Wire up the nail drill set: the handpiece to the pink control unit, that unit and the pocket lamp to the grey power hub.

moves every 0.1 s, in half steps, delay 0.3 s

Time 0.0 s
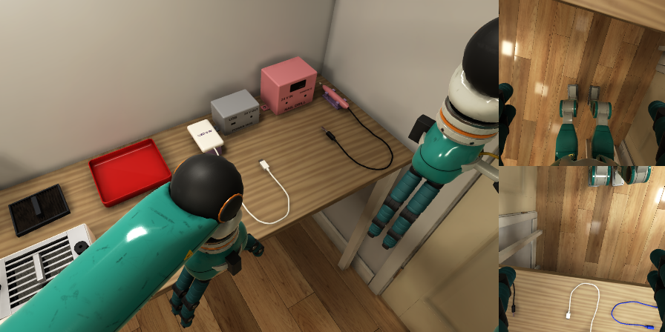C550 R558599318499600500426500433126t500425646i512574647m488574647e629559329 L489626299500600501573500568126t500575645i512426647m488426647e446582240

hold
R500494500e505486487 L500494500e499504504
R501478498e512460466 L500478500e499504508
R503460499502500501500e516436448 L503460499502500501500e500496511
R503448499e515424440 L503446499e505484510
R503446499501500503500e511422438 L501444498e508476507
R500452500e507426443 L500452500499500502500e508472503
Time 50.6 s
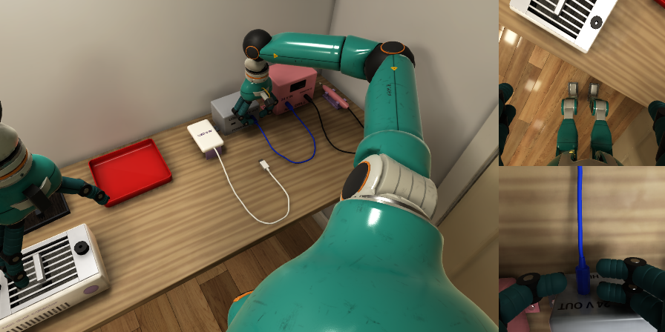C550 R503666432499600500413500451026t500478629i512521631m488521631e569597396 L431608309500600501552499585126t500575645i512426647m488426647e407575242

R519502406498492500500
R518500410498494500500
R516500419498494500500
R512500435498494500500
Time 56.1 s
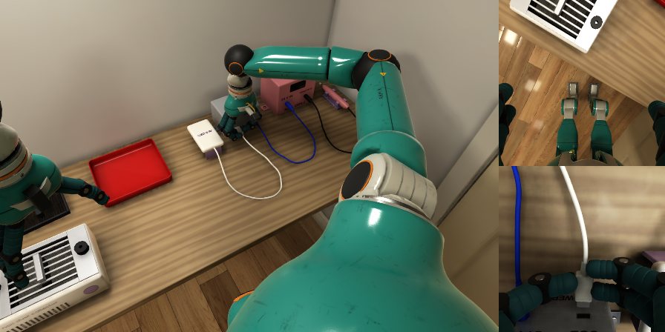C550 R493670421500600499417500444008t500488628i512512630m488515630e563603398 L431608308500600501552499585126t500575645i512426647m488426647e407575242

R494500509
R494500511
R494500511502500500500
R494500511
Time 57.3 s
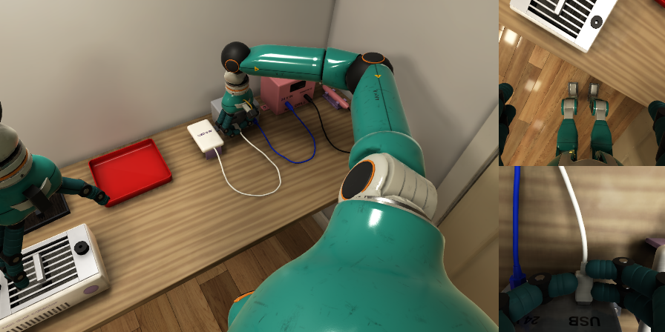C550 R491670425500600500418501443008t500488628i512511630m488515630e560605398 L431608308500600501552499585126t500575645i512426647m488426647e407575242

Rt500516489m500484491
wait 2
R497500503
R501500496
R501500496
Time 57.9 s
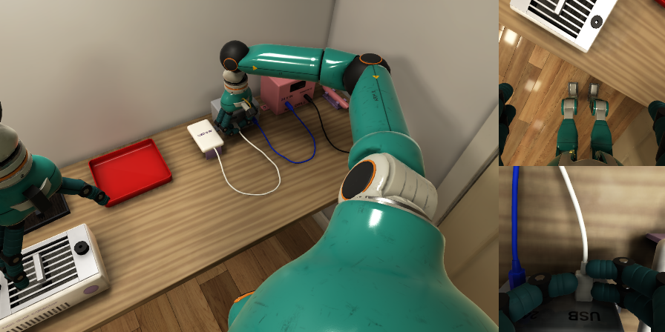C550 R490670426500600500418500443008t500488628i512511630m488515630e559605398 L431608308500600501552499585126t500575645i512426647m488426647e407575242

R501500496
hold
hold
R500500500t500512492i500491495m500488494
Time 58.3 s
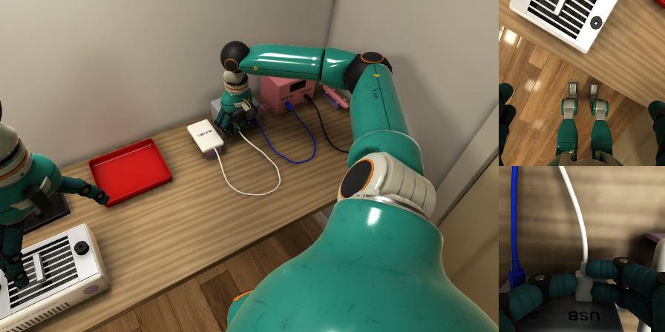C550 R490670426500600501417500444008t500488628i512511630m488515631e560605398 L431608309500600501552499585126t500575645i512426647m488426647e407575242

R498500502t500504497i500497498m500496498
R497500503t500499500i500501500m500501500
Rt500498500i500502500m500502500
Rt500496500i500504500m500504500
Rt500496500i500505500m500504500
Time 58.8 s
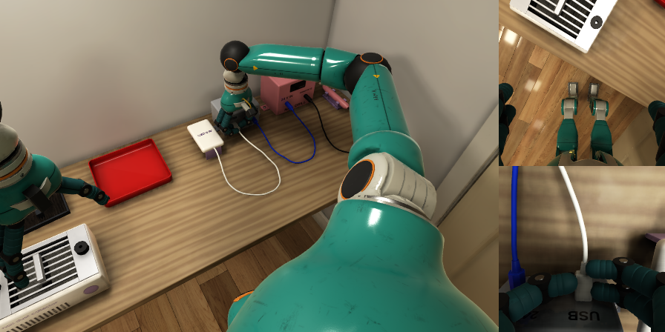C550 R490670426500600500418500443009t500487628i512511630m488515631e560605398 L431608308500600501552499585126t500575645i512426647m488426647e407575242

R500500502t500493501i500508501m500505500
Rt500495501i500507501m500502500
hold
R500496500i500501501
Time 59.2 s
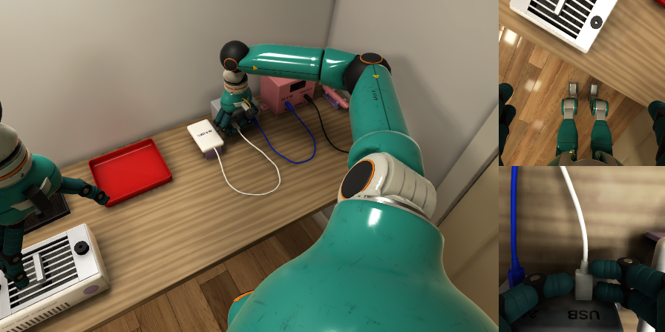C550 R490670426500600501418500443017t500483628i512516630m488519631e560605398 L431608308500600501552499585126t500575645i512426647m488426647e407575242

R502480498i500499500
R504458493t500496500i500503500m500503500
R508438483t500488501i500512500m500512500
R516428473t500488502i500512501m500512501
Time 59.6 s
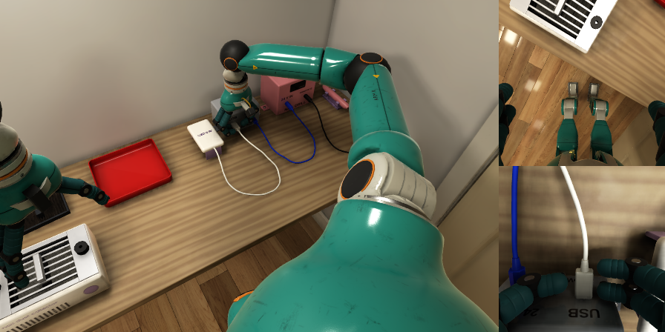C550 R490670426500600501418500443025t500479629i512521631m488521631e560605398 L431608308500600501552499585126t500575645i512426647m488426647e407575242

R526430455i500509501
R536436436
R540440429
R542442427
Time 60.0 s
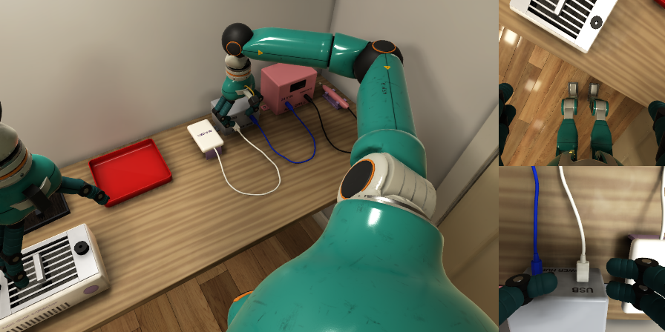C550 R492656422500600501418500443045t500468631i512530631m488530631e563598398 L431608308500600501552499585126t500575645i512426647m488426647e407575242

R540446431496500499500
R536452438
R526464455
R519476469
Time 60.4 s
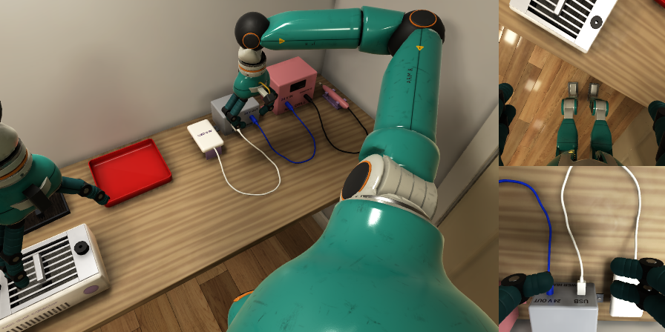C550 R501643407500600502418501443049t500466631i512533632m488533632e574580393 L431608308500600501552499585126t500575645i512426647m488426647e407575242

R509488486
hold
hold
hold
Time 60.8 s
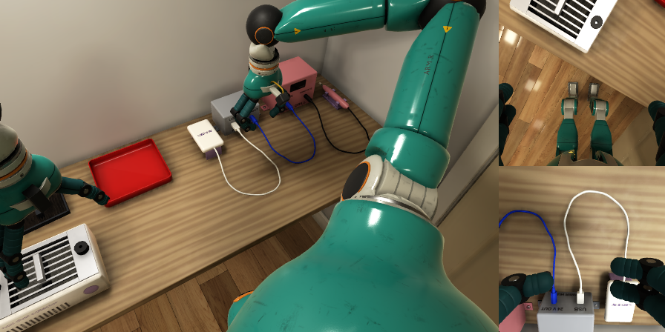C550 R506636398500600501418500443049t500466631i512533632m488533632e578562384 L431608308500600501552499585126t500575645i512426647m488426647e407575242

hold
hold
hold
hold
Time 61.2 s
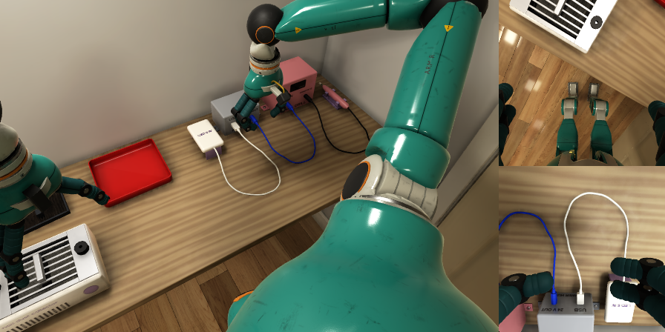C550 R506636398500600500418500443049t500466631i512533632m488533632e578562383 L431608308500600501552499585126t500575645i512426647m488426647e407575242

hold
hold
hold
hold
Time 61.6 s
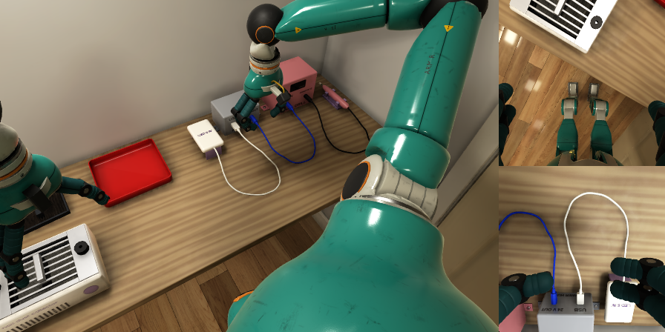C550 R506636398500600500418500443049t500466631i512533632m488533632e578562383 L431608308500600501552499585126t500575645i512426647m488426647e407575242

hold
hold
hold
hold
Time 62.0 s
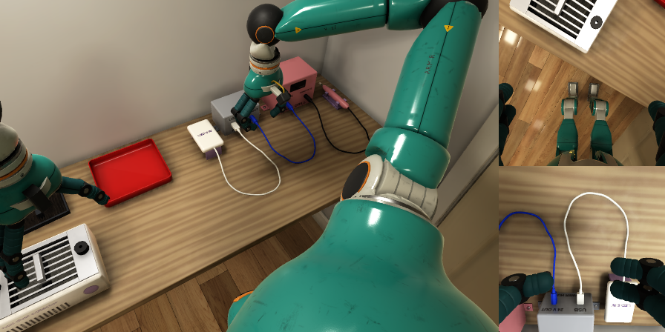C550 R506636398500600500418500443049t500466631i512533632m488533632e578562383 L431608308500600501552499585126t500575645i512426647m488426647e407575242

done
